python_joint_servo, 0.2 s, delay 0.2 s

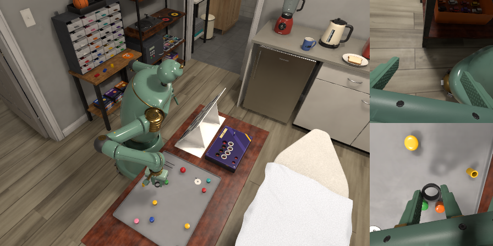R joints 105 138 -79 128 -117 110 -123, 234 -547 788, -1 0 -100, -98 21 1, 33. L joints -63 28 31 129 109 -39 -79, 209 352 558, 49 -42 -77, -65 -76 0, 110. Torso joints 80. Base. Camera 403 -1207 1930, -4 71 -71, 100 8 3
right.servo_j([1.835, 2.416, -1.373, 2.236, -2.040, 1.913, -2.141])
right.gripper.move(0.033)
left.servo_j([-1.099, 0.488, 0.547, 2.249, 1.909, -0.678, -1.371])
left.gripper.move(0.110)
torso.move(0.080)
base.move(0.000, 0.000, 0.000)

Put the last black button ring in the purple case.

right.servo_j([1.825, 2.389, -1.357, 2.228, -2.035, 1.919, -2.133])
right.gripper.move(0.000)
left.servo_j([-1.099, 0.488, 0.547, 2.249, 1.908, -0.677, -1.370])
